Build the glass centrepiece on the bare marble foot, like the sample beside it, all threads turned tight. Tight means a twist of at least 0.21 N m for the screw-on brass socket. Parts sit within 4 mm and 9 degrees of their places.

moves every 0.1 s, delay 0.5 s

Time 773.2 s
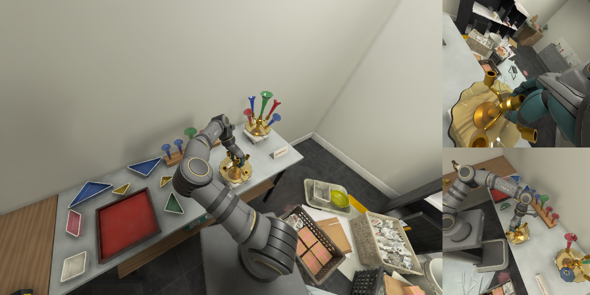C549 R522651359500600501565500424023t511522604i520558605m505557605e491586299

Rt500499500m500501500
R503500498t501498500i500502500m500502500
Rt501498500i500503500m500502500
Rt501495500i500505500m500505500
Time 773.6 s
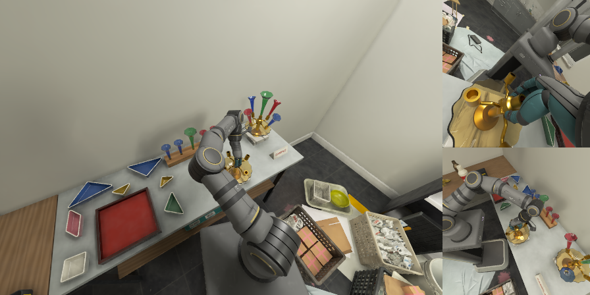C549 R522651359500600501499501400024t511521604i520558605m505557605e499589310

Rt502493500i500505500m500506500
Ri500504500
Rt502498500
R502501499500489500500t501500500
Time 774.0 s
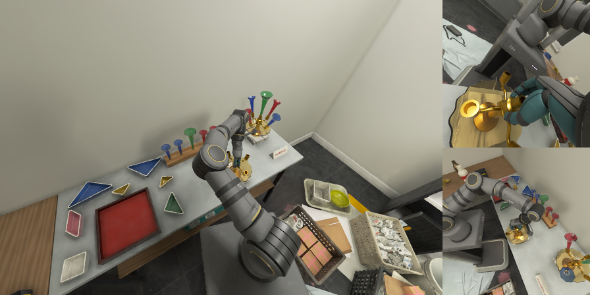C549 R522651359501600500485500401028t510519604i520560606m505559605e502589312

R502501499500468501500
R502501499501450501500
R501501499501441500500
R502500499501440500500
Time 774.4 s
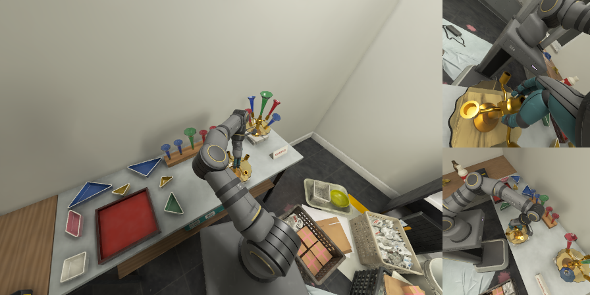C549 R522651359500600500485500401040t512512604i520565606m505565605e502588312

R502500500500440499500
R502500500500440500500
R502500500500440500500
R502499500500440500500
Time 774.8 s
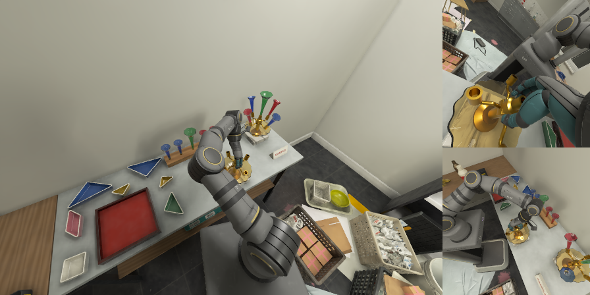C549 R522651358499600500524500403040t512513604i520566606m505566605e499588309

R502499500501441500500
R502499500501441500500e493485456
R502500500501441500500
R502500500501440500500
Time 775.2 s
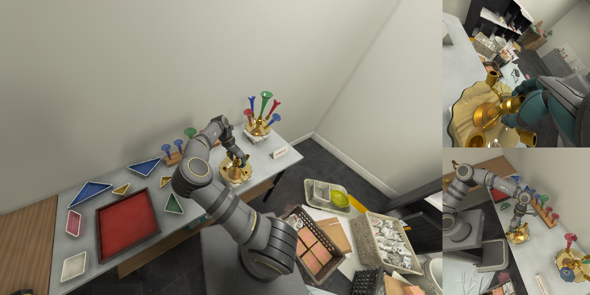C549 R522651359499600500582500443040t512513604i520566606m505566605e491584297

R502500500501440500500
R503499500501440500500t500506500i500494500m500494500
R503499501501440500500t500512500i500488500m500489500
R503499501501450500500t500512500i500488500m500488500
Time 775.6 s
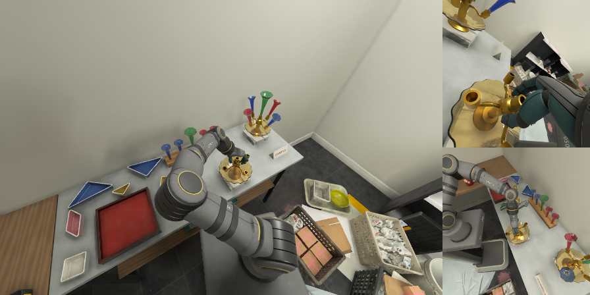C549 R522651359499600499599501512040t512513604i520566606m505566605e489575282

R503499501501468500500t500502499i500499499m500499499
R502499500500496500500t501503498i499498498m500500498
R502499500500526500500t501509497i499497498m500498498
R501499500500548500500i499496499
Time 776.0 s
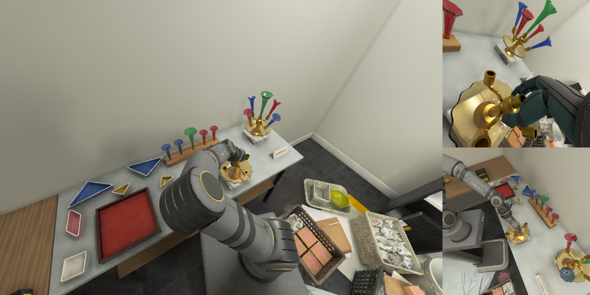C549 R522651359500600499566501575035t513515605i520563606m505563605e499561273

R501498500501558500500t501509498i499494499m500496499
R501499501501561500500t502509498m500496499e439564507
R502499501501561500500
R503500501500561500500i499494499
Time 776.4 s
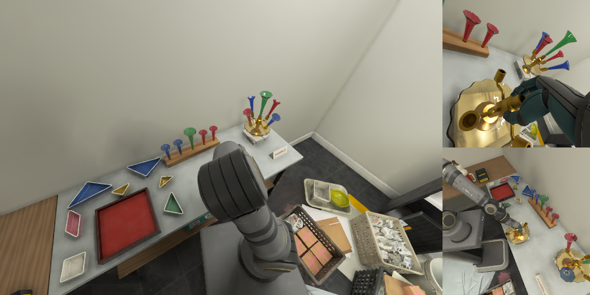C549 R521651359500600499539501592027t513520604i520560605m505559605e514550274

R503500500500561500500t504509498
R503500500500561500500
R503500500500562500500
R503500500500562500500
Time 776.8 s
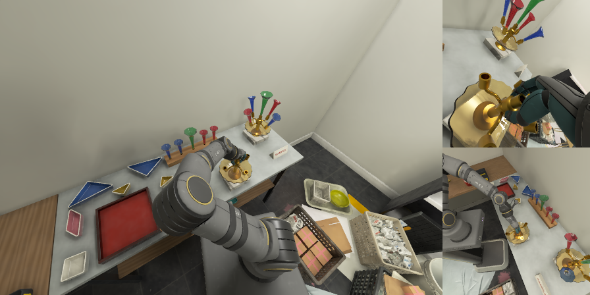C549 R522651359500600500588500547024t511522603i520559605m505558605e494565274

R503500500500562500500
R503500500500561500500
R503500499500561501500e521521540
R504500499500561501500
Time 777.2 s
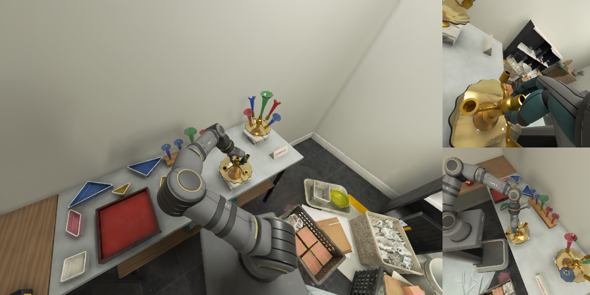C549 R522651359500600500597500477024t511521604i520558605m505557605e488579285

R504500499500562501500
R504500499499551501500t502505499i500498499m500498499
R504500499499533501500t500501500i500501500m500501500
Rt500499500
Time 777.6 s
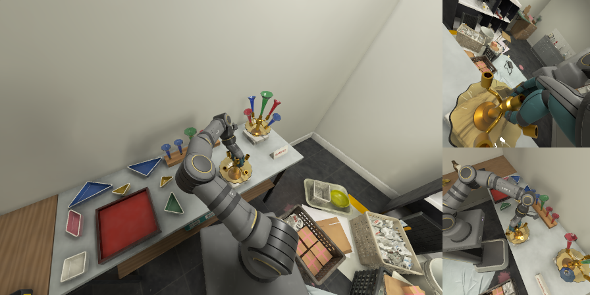C549 R522651359501600501556500417024t511521604i520558605m505557605e493585301

R503500499500505500500t501499500i500502500m500502500
Rt501498500i500503500m500502500
Rt501498500i500503500m500503500
Rt502494500i500505500m500505500
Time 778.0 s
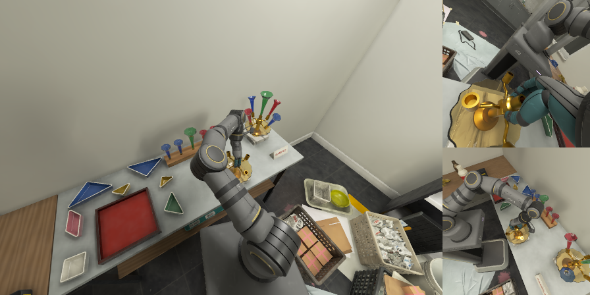C549 R522651359500600500493500400024t510521604i520558605m505557604e501587311

Rm500505500
hold
R502501499500489500500
R502501499500469500500t501500501m500501501e484510490
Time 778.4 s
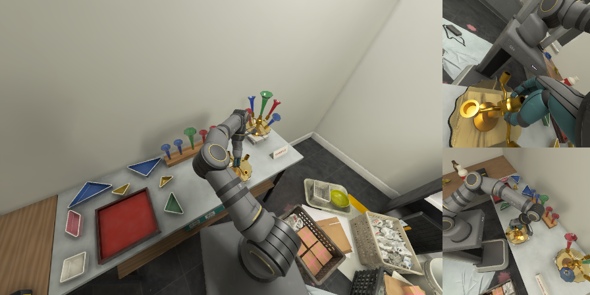C549 R522651359500600500485500401029t510518604i520561605m505560605e502587312

R502501499500450500500t501500501
R502500498500441500500
R502500498500440500500
R502500499501440500500e471501464
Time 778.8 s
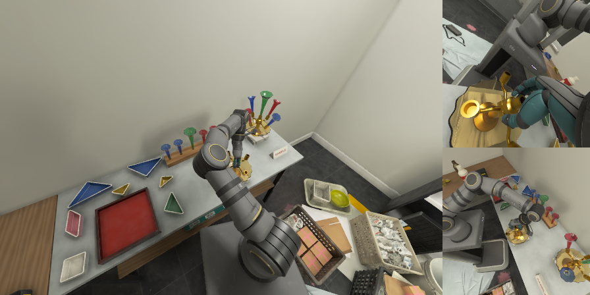C549 R522651359500600500485500401039t512513604i520565605m505565605e502587312

R502500500501440500500
R502500500500440500500
R501500500500440500500
R502500500500440500500
